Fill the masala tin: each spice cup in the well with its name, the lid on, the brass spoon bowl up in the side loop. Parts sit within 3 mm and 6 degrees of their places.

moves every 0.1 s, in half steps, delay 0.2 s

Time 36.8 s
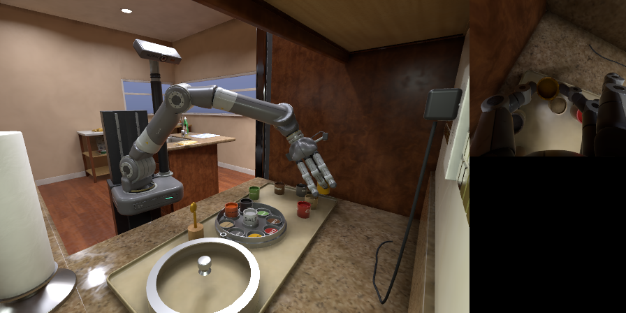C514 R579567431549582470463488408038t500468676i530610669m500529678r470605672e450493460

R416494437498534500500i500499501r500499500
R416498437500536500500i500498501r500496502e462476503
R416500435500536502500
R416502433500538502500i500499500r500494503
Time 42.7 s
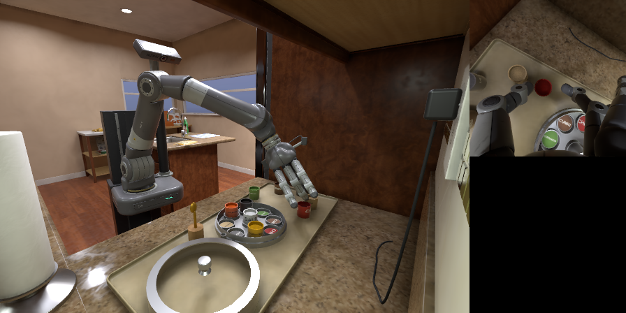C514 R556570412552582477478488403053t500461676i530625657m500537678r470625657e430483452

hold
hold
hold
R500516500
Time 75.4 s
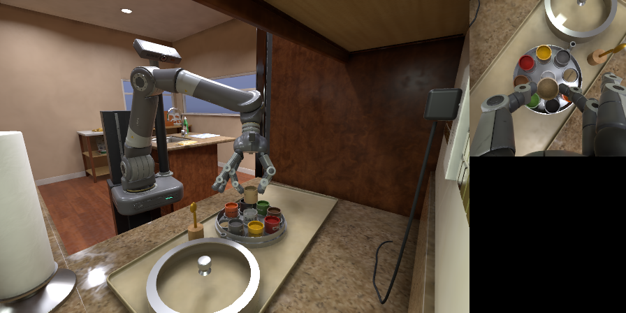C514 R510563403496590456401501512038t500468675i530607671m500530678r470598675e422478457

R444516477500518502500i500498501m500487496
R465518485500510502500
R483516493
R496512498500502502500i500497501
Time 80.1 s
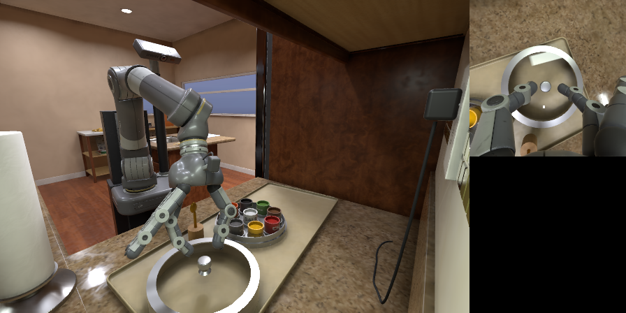C514 R485566342512589457412490454039t500468676i530625657m500530678r470624658e409480440

hold
R498512500
R500526498
R500532498
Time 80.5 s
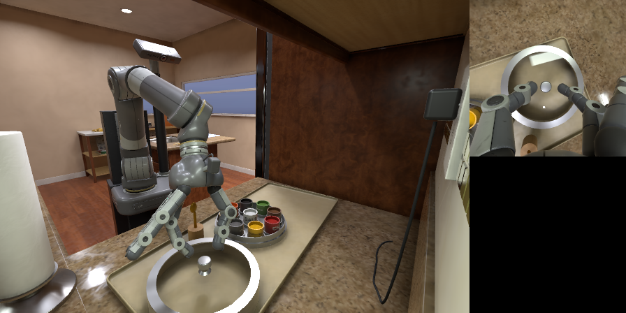C514 R485567342512589456412490454039t500468676i530625657m500530678r470624658e409480440

R500530500t500504500m500497500
R500520500t500503499i500499501m500495499r500500499
R500512500t500503500i500499500m500498500r500501499
R500508500t500509500i500499500m500491500
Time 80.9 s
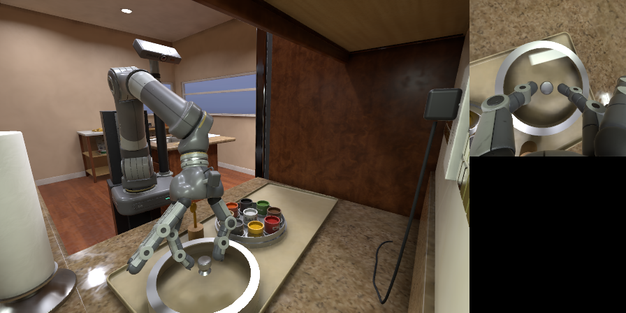C514 R485573341512589456412490454036t500469676i530625657m500529678r470624658e410481439

R500504500t500511501i500501499m500490501
R500504500t500504500m500497500
Rt500503499i500499502m500495498r500501499
R498506500t500507496i500493506m500487494r500497502
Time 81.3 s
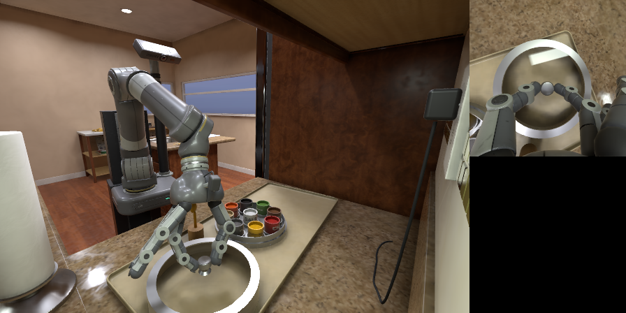C514 R485575341512589456412490454022t500475676i530625657m500521678r470622659e411482438

Rt500512495m500480492r500493505
Ri500490508r500492506
R500498500t500513496i500493505m500480493r500494504
R500480500i500495503r500498502
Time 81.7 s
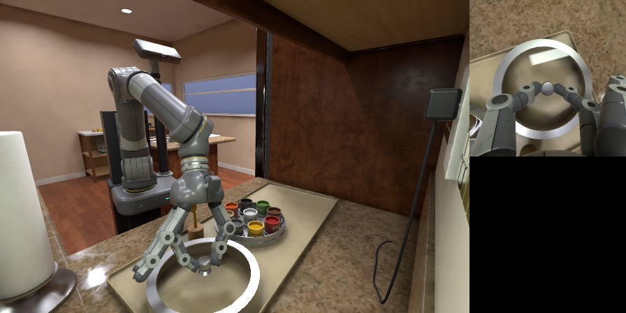C514 R485575341512589456412490454021t500476675i530616665m500520677r470614666e411481438

R500460502i500498501
R504436506t500514495i500501499r500502499
R511424513
R531430534
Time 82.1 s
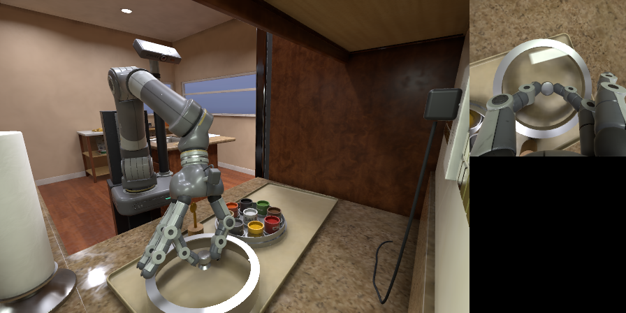C514 R485570341512589457412490454021t500476675i530604673m500520677r470609670e410481439

R549444554
R560468567e512496519
R562486573
R559496577
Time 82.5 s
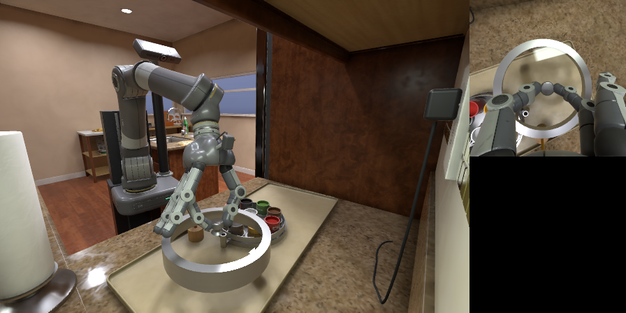C514 R493556350512589456412490454020t500476675i530603673m500520677r470607671e411479444

R553496584
R544498589
R534498591
R524498596
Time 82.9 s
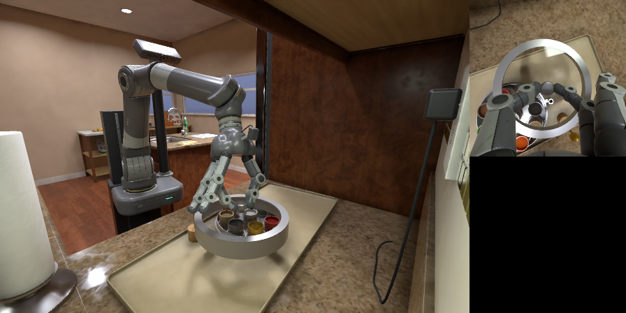C514 R505556368512589456412489454020t500476675i530603673m500520677r470607671e414478449

R518498597
R514502589
R510508575
R506514552
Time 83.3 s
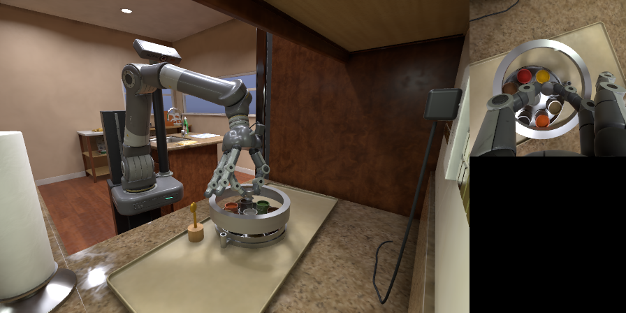C514 R511556388512589456412489454020t500476675i530603673m500520677r470607671e414475457

R503518530
R501516514
R501512506
hold
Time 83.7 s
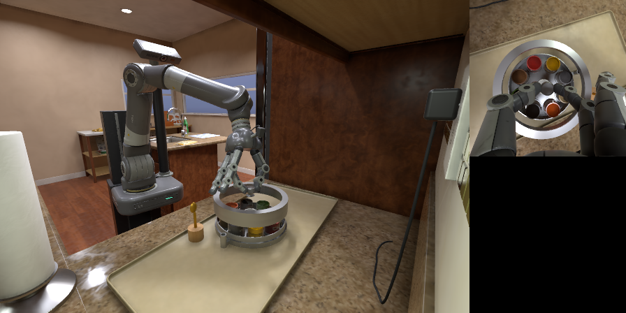C514 R512560398512589456412489454020t500476675i530603673m500520677r470607671e413474461

hold
hold
R500512500
R500524500
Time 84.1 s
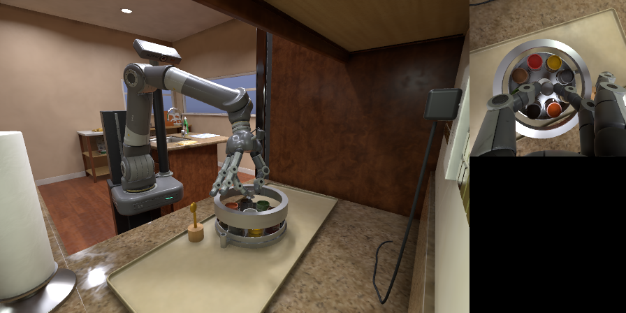C514 R512561399512589456412489454020t500476675i530603673m500520677r470607671e414474461

R500530500
R498526500
R498522500
R500518500
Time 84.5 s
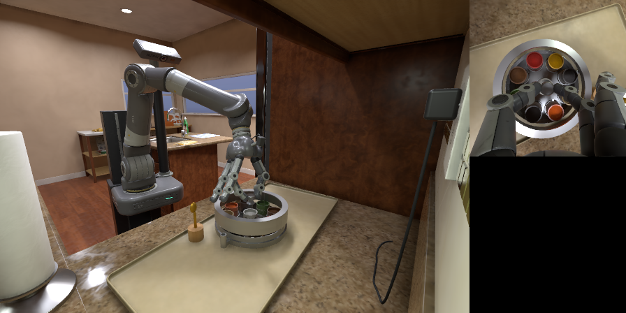C514 R512566399512589456412489454020t500476675i530603673m500520677r470607671e415475460

R500516500
R500512500
R498508502
R498504502
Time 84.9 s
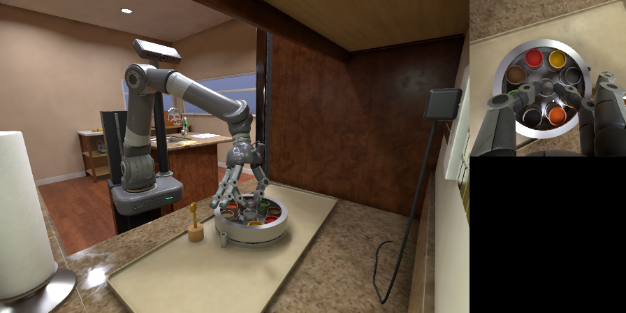C514 R512571398512589456412489454020t500476675i530603673m500520677r470607671e416475459

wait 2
R500504500t500507498i500503498m500490497r500501500
Rt500499500i500501500m500499500
Rt500498500m500501500
R500502500t500497500m500502500r500500501
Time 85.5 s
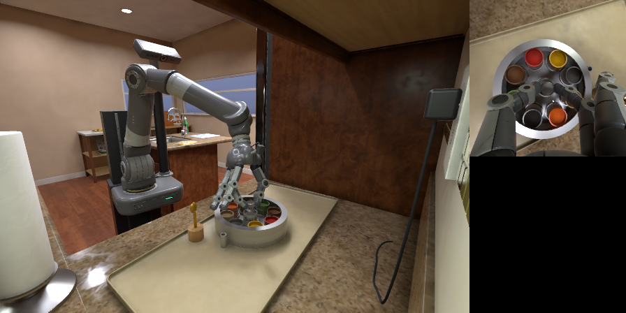C514 R512572399512589456412490454021t500476675i530603674m500520677r470607671e416475459

R500500500t500496500m500503500r500498502
R500494500t500495500i500506496m500506500r500504497
R498478500500502498500i500513491r500510493
R498464500498506498500i500516488r500510493
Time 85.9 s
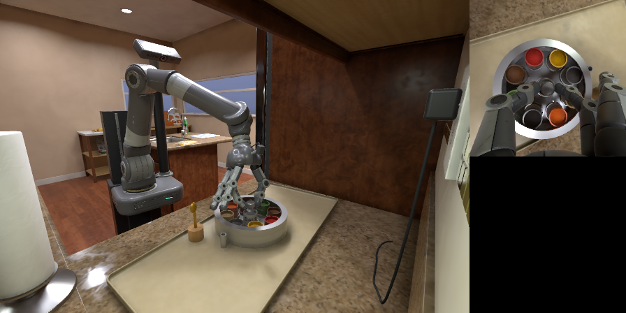C514 R512572399512589456412489454026t500473676i530603673m500523678r470607671e416476459

R498458500494516497500i500515489r500511491
R498460498492526497500t500504500i500511491m500496500r500510491
R492464497490532497500m500495500
R486468495490534495500
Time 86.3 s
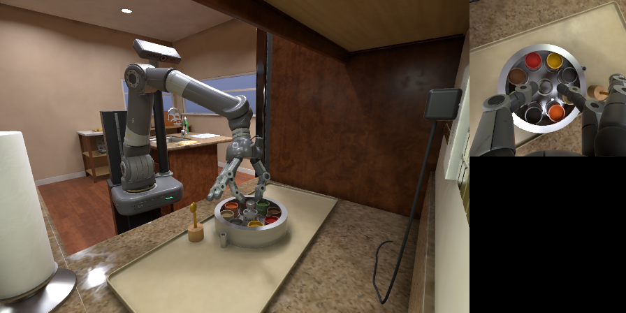C514 R512565399511588454409490460035t500469676i530618663m500528678r470617664e415475461

R481474494488534495500t500501500
R479478492488536497500t500505499i500498501m500491498r500504497
R479486492488536499500t500501500i500500499m500497499r500505495
R477490492488536501500t500506498i500498502m500492497r500502498e519508490
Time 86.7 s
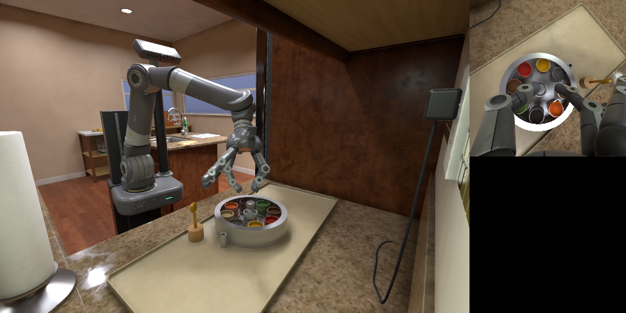C514 R509558397502584445402492485027t500473676i530624657m500523678r470619662e416475463

R475490490486536501500t500500501i500502498m500504501r500503497
R473492488486534501500
R473496488486534503500
R471496488488536503500i500505496
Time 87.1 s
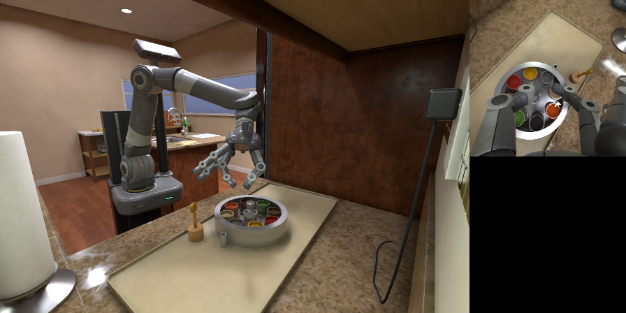C514 R503555395486579440401492513017t500477675i530624658m500517676r470622659e420476462

R469500487488536503500i500505496
R464500483488534505500
R450502480490528505500
R436504475492522505500
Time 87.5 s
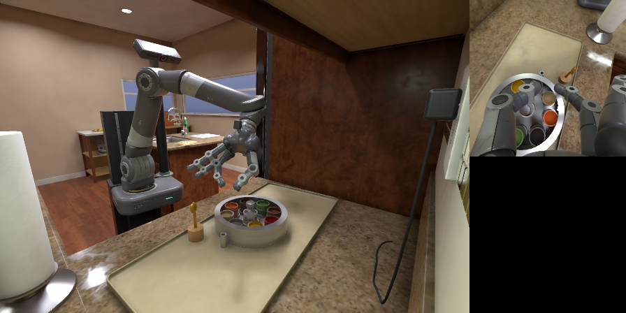C514 R496554393469573439408494539024t500475676i530622659m500522678r470624657e426478461

R423506470494512502500
R423508470498504502500
R446510480
R473510490e491494517
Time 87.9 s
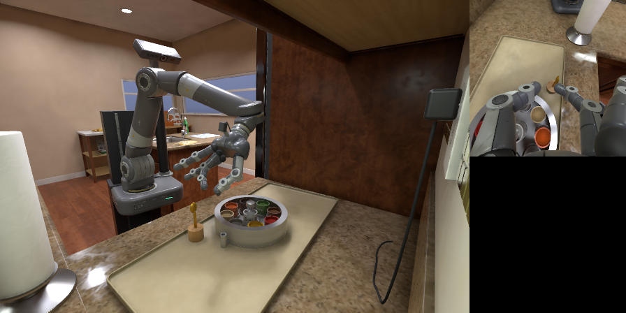C514 R483555387457568440416494554024t500475676i530625657m500522678r470624657e424478460

R488512495e506496528
R490510497e513498533
R492510497e515500533
R496510500e515502531
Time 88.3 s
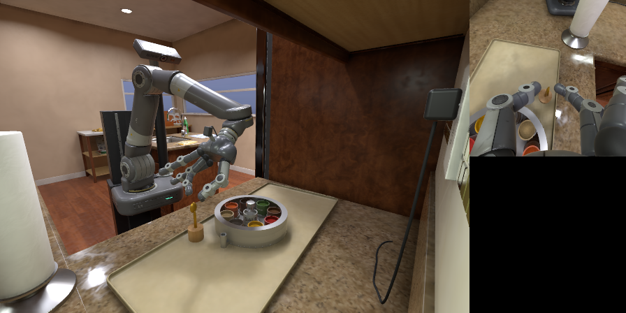C514 R475557384457568441416494554024t500475676i530625657m500523678r470624657e421476464

Re510502519
hold
R500500498
hold
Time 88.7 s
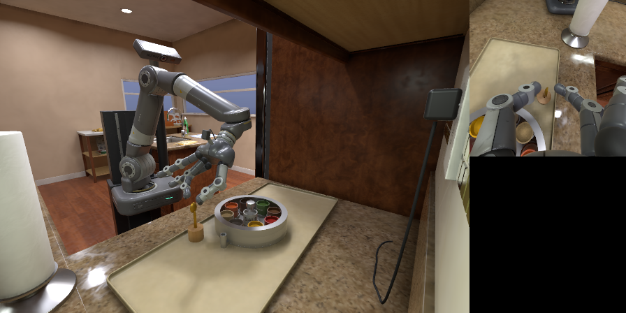C514 R474559384457568441416494554024t500475676i530625657m500523678r470624657e423476470

hold
R500508500e511502515
R500516498e523504530
R502520500e527508534
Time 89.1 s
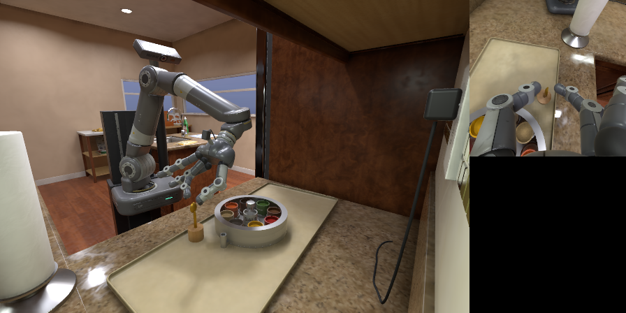C514 R474559384456568441416494554024t500475676i530625657m500523678r470624657e424476470

R498522500t500502499m500498499e527510532
R498526500t500505498i500498502m500494498r500497503e529512534
R500520500t500505500i500500499m500496501r500501500e527510530
R500514500m500497501e516508519
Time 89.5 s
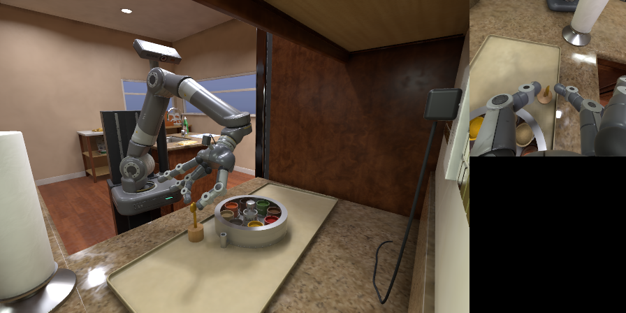C514 R474563384456568441416494554024t500475676i530625657m500522678r470624657e429478477

R498508500t500503501i500501499m500498501e507504507
R500506498t500504500m500495500e504502504
R500504500t500505500m500495500e504502504
R500504500t500505500i500503497m500495500e502502504
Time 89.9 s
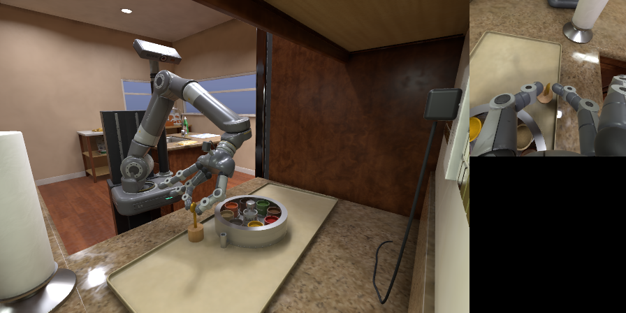C514 R473567384456568441416494554015t500480676i530621660m500518678r470624658e433479481

R500504500t500505500m500495500e502502504
R500504500t500505500m500495500e504502504
Rt500501499m500498499e502500504
R498498500t500503498i500502498m500494497r500499500
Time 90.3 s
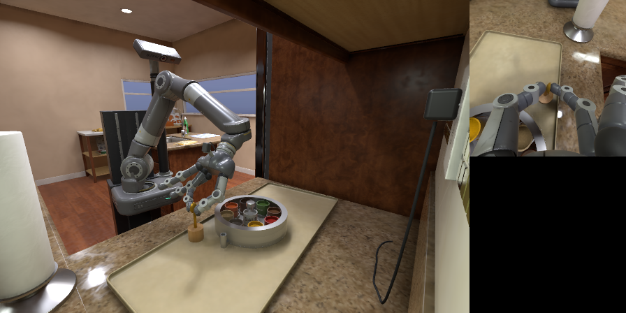C514 R474568384457568441416494554005t500484676i530622659m500513678r470624658e434480482

R498490500t500505497i500498502m500490495r500496504
R500476500t500507497i500494505m500488495r500492507
R500456500i500492506r500492506
R502440498500502500500i500492506r500492506
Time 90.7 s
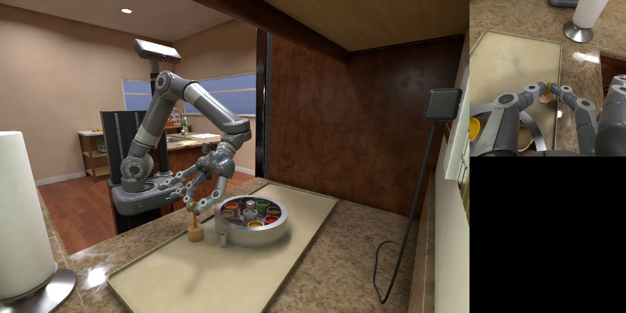C514 R473567384457568441416494554003t500486675i530620661m500512678r470620661e434480482

R517436489500506500500i500494505r500493505
R544444472500512500500i500498502r500492505
R563464463500516500500
R569488458500516500500i500499500r500495503
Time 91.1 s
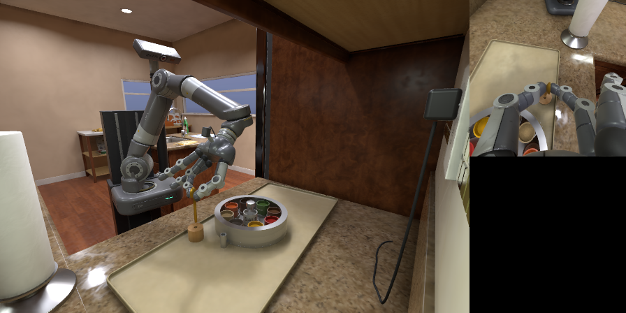C514 R475555383456568442417494556002t500486675i530609670m500511678r470612668e432479482

R557504463500512500500r500495503
R542512472500506500500r500495503
R523514486498502500500
R510512495
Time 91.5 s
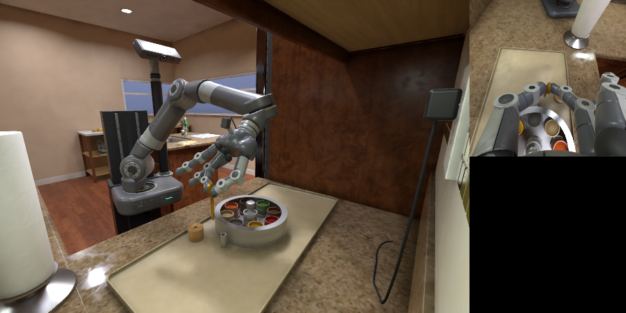C514 R488551375449568448424493565002t500486675i530605672m500511678r470605672e450490476

R502508498
hold
hold
hold
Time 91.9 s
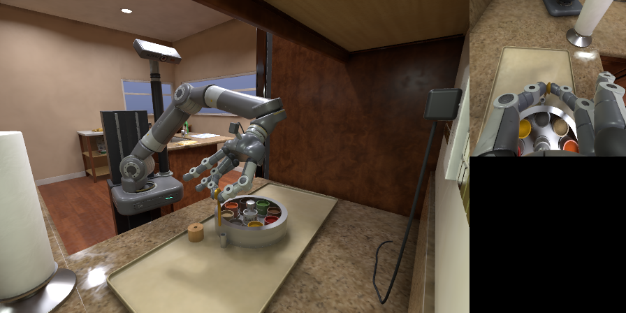C514 R492554373449568448425494566002t500486675i530602674m500511678r470601674e454494475

R506506501
R510512505
R510516505
R506518503
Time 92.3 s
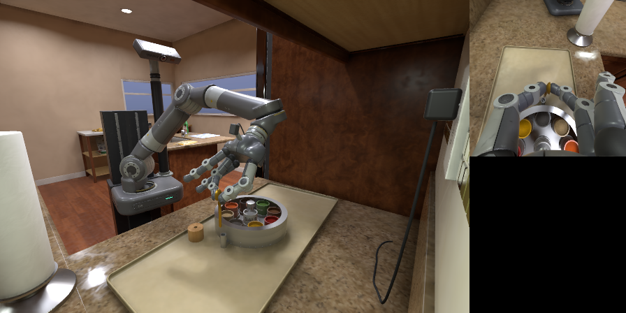C514 R492555373449568447425494565002t500486675i530602674m500511678r470601674e454494475

R502518500
R500516500
R500516500
R500516500
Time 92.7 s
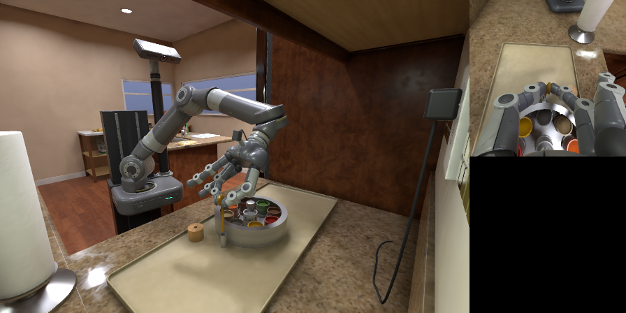C514 R494558373449568447425494566002t500486675i530602674m500511678r470601674e456495475

R500518500
R500520500
R500524500
R500524500
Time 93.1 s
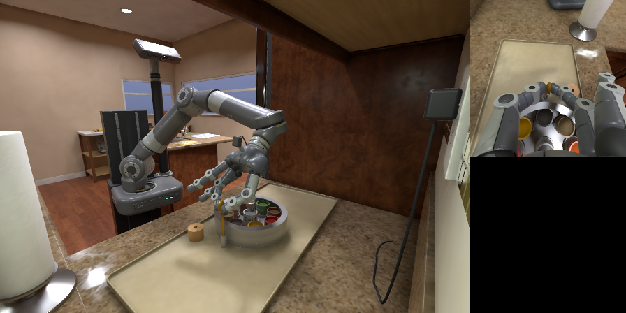C514 R494562374449568447425494566002t500486675i530602674m500511678r470601674e457496475

R500520500
R500514500
R498508500
hold
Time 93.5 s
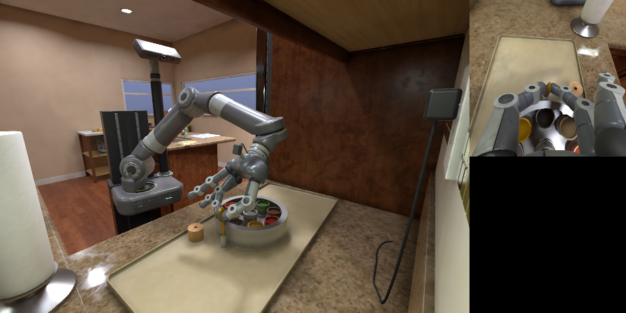C514 R494567374449568447425494565002t500486675i530602674m500511678r470601674e458497475

hold
R500500500
Rt500505499i500505497m500492497r500499500
Rt500502499i500502499m500497499
R500502500t500499500i500501500m500501500r500501500
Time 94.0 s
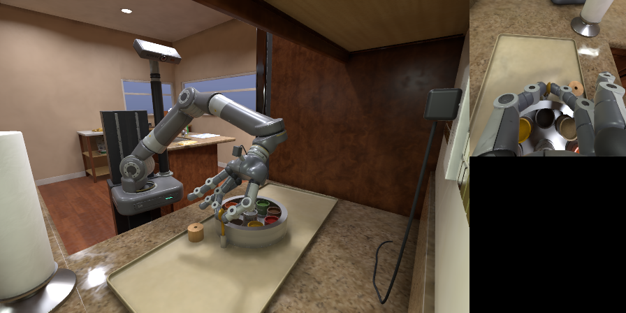C514 R494568374449568447425494565002t500486675i530602674m500511678r470601674e458497475

R500500500t500498500i500499501m500502500r500501500
R500498500t500496500m500503500
R500496500t500495500m500504500
R498492500t500493500i500509494m500507500r500511493
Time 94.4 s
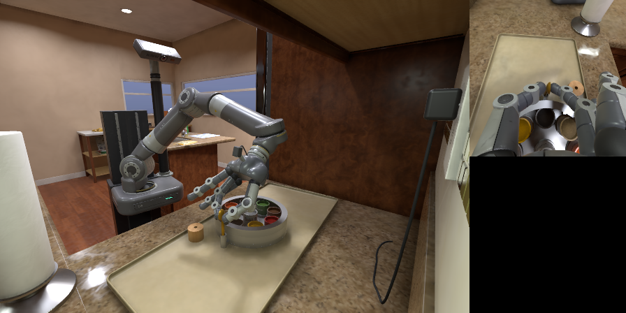C514 R494568374449568447425494565006t500484676i530603673m500513678r470602674e458497475

R498480500i500512492r500517489
R500462500i500518487m500505500r500516488
R500438500502490500500i500512491r500514489
R498422504502482498500t500496500i500509493m500504500
